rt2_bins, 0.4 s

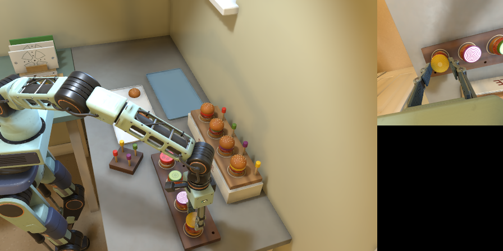R 581 -351 93, 1 -1 -100, -21 98 -1, 52. Base. Camera 426 -918 1044, 15 71 -69, 99 -16 4

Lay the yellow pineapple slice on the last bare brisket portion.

0 128 128 118 128 128 128 161 128 128 128
